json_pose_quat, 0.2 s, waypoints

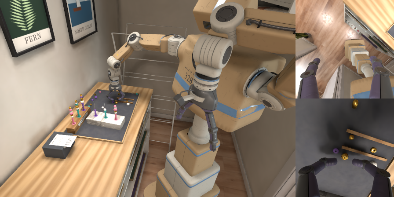R 289 -590 36, 0 0 -100, -92 39 0, 34, tips 0 -25 130, 0 25 131. L 333 237 441, 0 0 -100, 0 -100 0, 126, tips 0 75 146, 0 -74 147. Base. Camera 662 516 806, -42 -72 -54, -87 49 4
{"right": {"position": [0.289, -0.590, 0.036], "rotation": [0.001, 0.554, -0.832, -0.001], "gripper": 0.034, "thumb": [0.000, -0.025, 0.130], "index": [0.000, 0.025, 0.131]}, "left": {"position": [0.333, 0.237, 0.441], "rotation": [0.000, -1.000, 0.000, 0.001], "gripper": 0.126, "thumb": [0.000, 0.075, 0.146], "index": [0.000, -0.074, 0.147]}, "base": [0.000, 0.000, 0.000]}

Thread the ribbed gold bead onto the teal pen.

{"right": {"position": [0.289, -0.589, 0.029], "rotation": [0.001, 0.554, -0.833, -0.001]}, "left": {"rotation": [0.000, -1.000, 0.000, 0.000]}}
